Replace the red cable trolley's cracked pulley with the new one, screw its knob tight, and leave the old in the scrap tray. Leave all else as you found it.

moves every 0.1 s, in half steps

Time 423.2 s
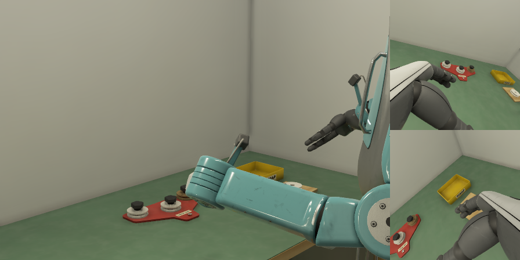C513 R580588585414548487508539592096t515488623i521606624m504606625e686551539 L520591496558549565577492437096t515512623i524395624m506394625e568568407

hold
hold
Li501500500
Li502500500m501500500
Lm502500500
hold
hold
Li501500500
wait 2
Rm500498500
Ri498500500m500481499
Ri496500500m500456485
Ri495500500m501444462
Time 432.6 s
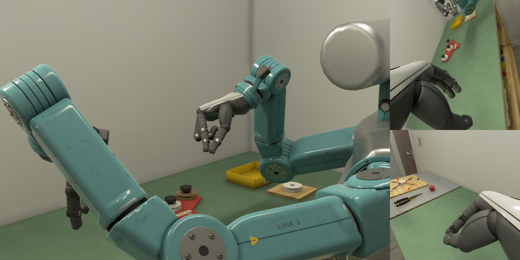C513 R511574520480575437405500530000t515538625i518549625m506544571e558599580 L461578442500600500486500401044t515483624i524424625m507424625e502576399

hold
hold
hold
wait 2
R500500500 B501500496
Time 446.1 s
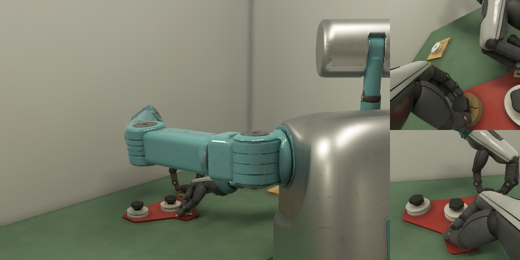C513 R495633580436574479469500595000t518542624i517550625m506545563e606597577 L498628615501600500401501486029t516478624i524434626m506434626e476578546

L496502502499494502500t501481496i499505498m500506497
L496502502500470500500t501480495i499508497m500509496
L497502500500444500500t501483496
L497502500500420500500t501483495i499511497m499510496
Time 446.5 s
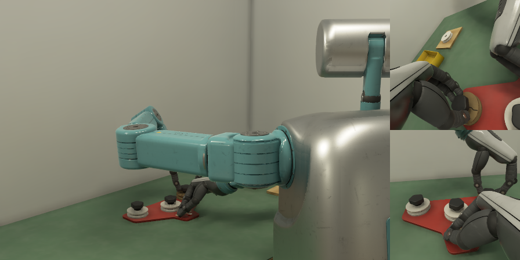C513 R495633580436574479469500595000t518542624i517550625m506545563e606597577 L497628615500600500409500459025t515474624i524434625m507434625e472578540

L497502500500404500500t502479494i498512497m499512496e452480430
L497500500500406500500t503476493i498513496m499513496
L497500500501414498500t503475492i498514496m500514495
L500502500501418498500
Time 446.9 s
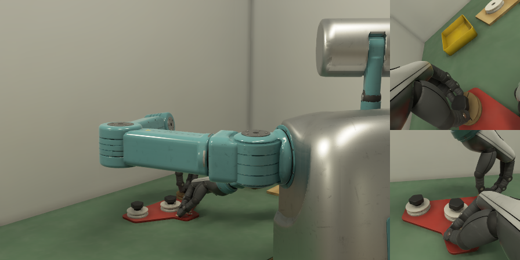C513 R495633580436574479469500595000t518542624i517550625m506545563e606597577 L497628615500600500454500411024t515474624i525434625m506435625e464574527

L500502500500418500500
L500502500500420500500
L500502500500416500500
L500502500500404500500
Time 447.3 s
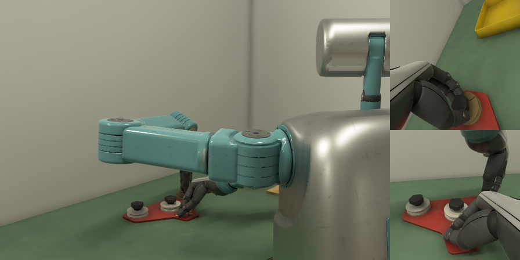C513 R495633580437574479469500595000t518542624i517550625m506545563e606597577 L497628615500600500514500401024t515474624i525435625m507434625e464571527

L500502500500394500500
L500502500500390500500
L500502500499388502500e553498577
L499502502499386502500
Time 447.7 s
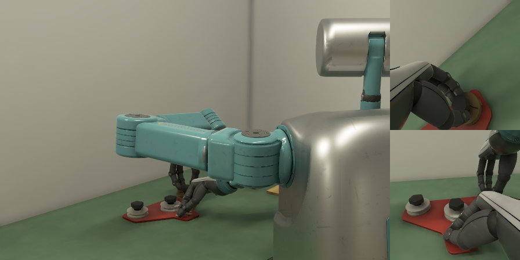C513 R495633580437574479469500595000t518542624i517550625m506545563e606597577 L497628615501600500581500442024t515474624i525435625m507435625e471572540

L499502502499386502500
L500502500499386502500e577494573
L502504501497386500500e585470570
L502502501496386502500e591464562
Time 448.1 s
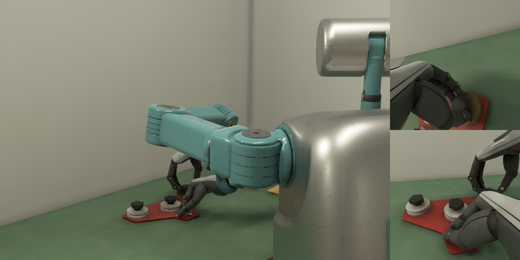C513 R495633580437574479469500595000t518542624i517550625m506545563e606597577 L497628615501600500598499521024t515474624i525435625m507435625e487570555

L500502500499394502500e588472554
L502502501499416502500t504475492i497513496m499513495e574484537
L502502501500444500500t503483496i498508498m499509497
L500502503500472500500t500496499i500502499m500502499e526502512
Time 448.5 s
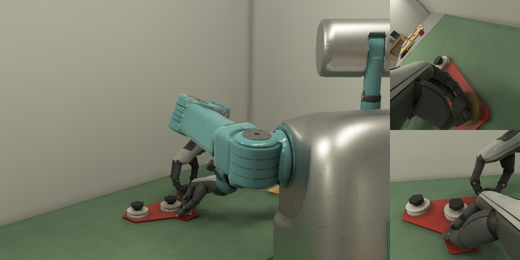C513 R495633580437574479469500595000t518542624i517550625m506545563e606597577 L497628615500600500574500567025t516474624i525434625m506435625e502566563

L499502502500498500500t499501500i501500500m500499500
L500502503500532500500t499501500i500499500m501499500
L499502502500564500500t500502500i500499500m500498500
L499502502500590500500t500503500i500498500m500498500e445464466
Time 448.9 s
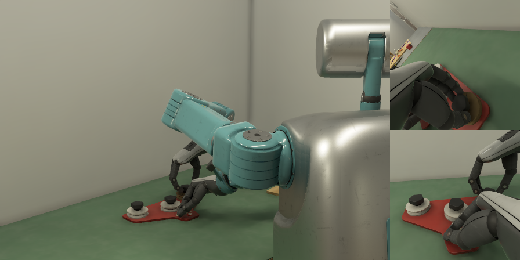C513 R495633580437574479469500595000t518542624i517550625m506545563e606597577 L497628615500600500586501551029t515476624i525432626m507432625e498563561

L499500502500606500500t500507500i500493500m500493500
L499500502500612500500t500507500i499491500m500490500e429466445
L500502500500612500500t500505500i499493500m500493500
L500502500500612500500t500502500i499497500e428480431
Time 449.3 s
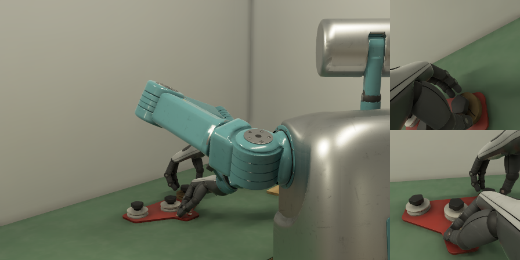C513 R495633580436574479469500595000t518542624i517550625m506545563e606597577 L497628615499600500593501463044t515483624i524424626m507423626e484557550

L500500500500612497500
L498500499500612497500
L497502500500608500500t500499500e443510428
L497500500500600500500
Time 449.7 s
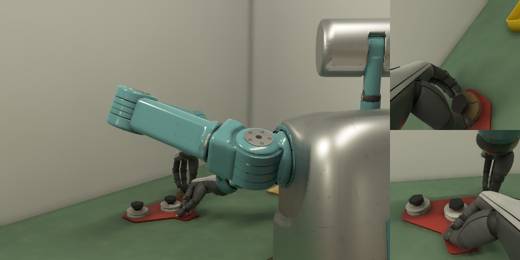C513 R495633580437574479469500595000t518542624i517550625m506545563e606597577 L497628615499600500537500407044t515483624i524424626m507423625e470557535

L499502502500592497500
L496502502500584497500e481510470
L495502503501574498500
L496500505501568498500e489532491
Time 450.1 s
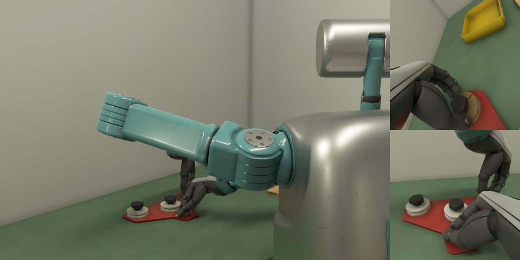C513 R495633580436574479469500595000t518542624i517550625m506545563e606597577 L497628615500600500478500403044t515483624i524424626m507423625e465559527

L497500503500568500500e492552501
L496502502500574500500e498562512
L496502502500578500500e507564522
L499502502500586500500t500495500i500506500m500505500e522564542
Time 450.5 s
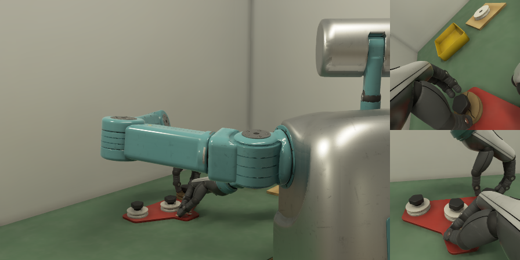C513 R495633580437574479469500595000t518542624i517550625m506545563e606597577 L497628615500600500430500429044t515482624i524424626m507423625e465571529

L500502500500600500500
L499502502500598500500t500495500i500506500m500505500
L500500503500582500500t500496500i500506500m500505500
L502502501500554500500t500496500i500506500m500505500
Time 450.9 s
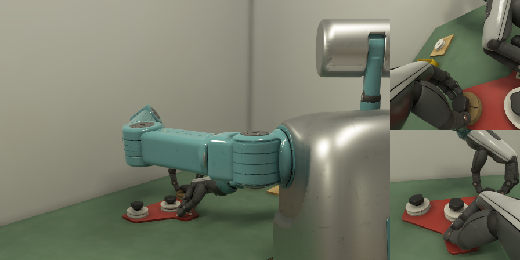C513 R495633580437574479469500595000t518542624i517550625m506545563e606597577 L497628615502600500401502485031t515477625i524432626m507430626e475578544

L500500500499524502500t500496500i500506500m500505500
L499500502500506503500t500501500m500506500
Li499501500m500506500
Lt500493499i499505499m500502499
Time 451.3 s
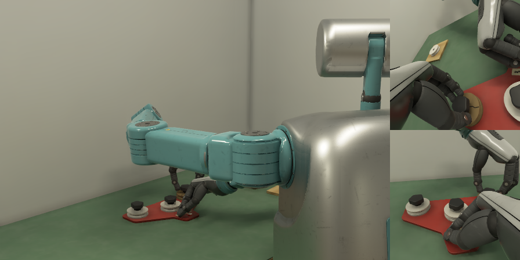C513 R495633580437574479469500595000t518542624i517550625m506545563e606597577 L498628615501600500400501491029t516479625i524434626m507435626e478578547

L496502502499500502500t501481495i499509497m499505497
L496502502499494502500t501476493i499511496m499507496
L496502502500468500500t501480495
L497500500500438500500i498512497m500508497
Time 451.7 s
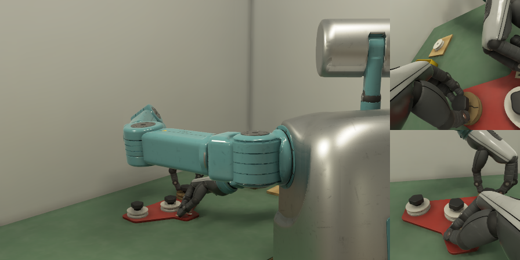C513 R495633580436574479469500595000t518542624i517550625m506545563e606597577 L497628615500600500403500475025t515475624i525434625m506434625e475578544

L497500500500416500500t502480495m500509497e443490425
L497502500500404500500t503476493i497515496m500511496
L497502500500404500500t503474491i497516495m499512495
L497502500501412498500
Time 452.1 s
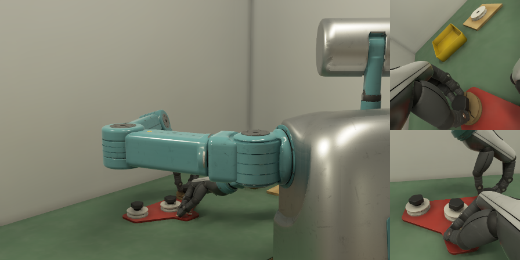C513 R495633580436574479469500595000t518542624i517550625m506545563e606597577 L497628615499600499440499420025t514474624i524434626m506434625e465575530

L499502502501418498500e483474467
L500502500501420498500t504474492
L500502500500420500500
L499502502500416500500
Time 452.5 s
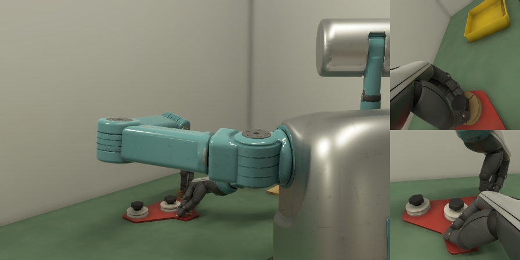C513 R495633580437574479469500595000t518542624i517550625m506545563e606597577 L497628615500600500495500400024t514474624i524434626m506434625e463571526

L499500502500408500500
L499500502500400500500
L499502502500392500500
L499502502500388500500
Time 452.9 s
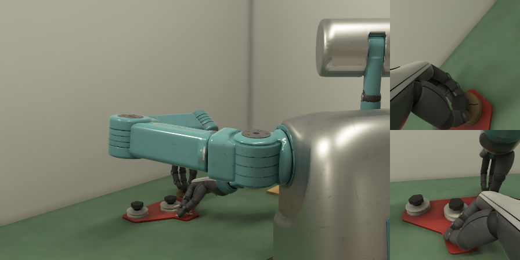C513 R495633580437574479469500595000t518542624i517550625m506545563e606597577 L497628615500600500564500423025t515474624i524435626m506435625e468571535

L499502502500386500500e562502582
L499502502500386500500
L499502502497386500500e577498576
L500502500497386500500e585478573
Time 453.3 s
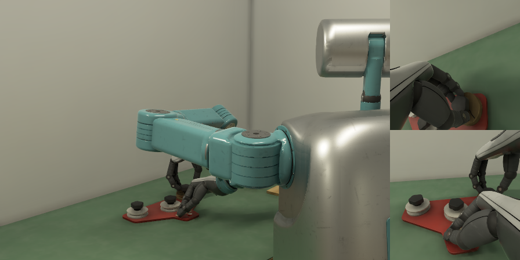C513 R495633580437574479469500595000t518542624i517550625m506545563e605597577 L497628615500600500600500496025t514475624i524435626m506435625e482572551

L500502500497386500500e590464564
L500502500499390502500e591470554
L500502500500408500500e579484543
L500502503500430500500t504479494i498512496m500508497e562498526
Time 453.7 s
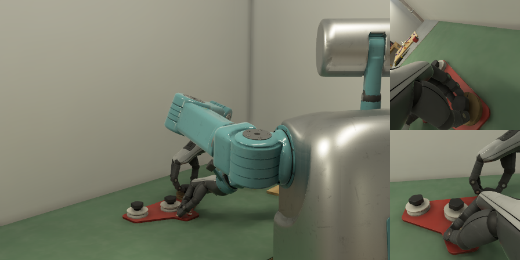C513 R495633580437574479469500595000t518542624i517550625m506545563e605597577 L497627615500600500576500565025t514475624i524435626m506435625e499566562

L500500503500460500500t501493499i499504499m500503499
L500502503500490500500t500501500i500499500m500499500
L499502502500524500500t500502500i500499500m500499500
L499502502500552500500t500502500i500499500m500499500
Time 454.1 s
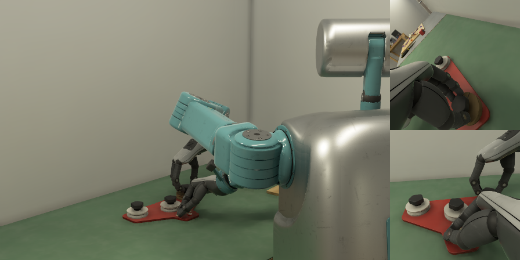C513 R495633580437574479469500595000t518542624i517550625m506545563e606597577 L497627615499600500577501564029t514477625i525433626m506433625e503566564

L499502502500576500500t500502500i500498500m500498500
L499502502500594500500t500505500i500494500m500494500e442462463
L499500502500602500500t501507500i500490500m500489500
L500500500498604499500t501505500i499492500m500491500
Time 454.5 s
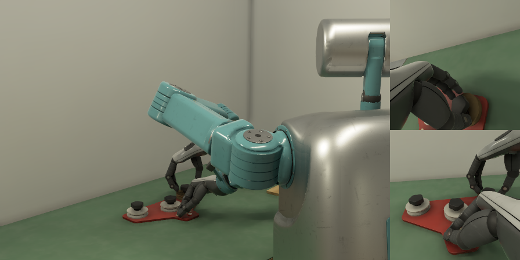C513 R495633580436574479469500595000t518542624i517550625m506545563e606597577 L497627615499600500600501510038t514481625i525427626m506427625e491558556

L500502500500604497500i499496499m500496500e433474440
L500502500501602498500
L500500500500602500500
L497502500500602500500e436500427
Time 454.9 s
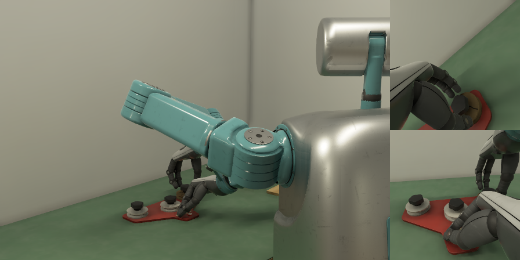C513 R495633580436574479469500595000t518542624i517550625m506545563e606596577 L497627615499600500572501430045t515483625i524423625m506423625e477555543

L497502500500602497500
L499500502500602497500t500496500i500502500m500503500e446530431
L496498502501592498500t500493500i500504500m500505500
L494502500500582500500i500504500
